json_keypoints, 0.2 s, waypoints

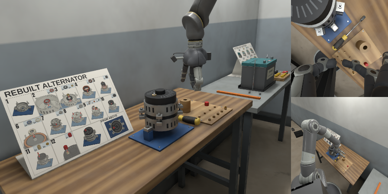R 367 -346 152, 0 0 -100, -36 -93 0, 14, tips 0 -20 158, 30 124 157, 0 17 160, -30 121 160. Base. Camera 900 428 433, -34 -88 -31, -92 38 -7
{"arm": {"points": [367.2, -346.1, 272.1, 373.5, -330.4, 152.1, 361.1, -362.0, 152.1], "thumb": [0.0, -20.1, 158.0], "index": [30.3, 124.3, 157.2], "middle": [0.0, 17.2, 160.1], "ring": [-30.3, 121.2, 160.2]}, "base": [0.0, 0.0, 0.000]}

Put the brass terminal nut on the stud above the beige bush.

{"arm": {"points": [273.9, -361.9, 242.1, 285.5, -349.0, 122.1, 263.1, -374.5, 122.0], "thumb": [0.0, -19.9, 158.1], "index": [30.3, 123.7, 157.9], "middle": [0.0, 17.6, 160.2], "ring": [-30.3, 125.0, 156.3]}, "base": [-0.4, 0.0, 0.000]}
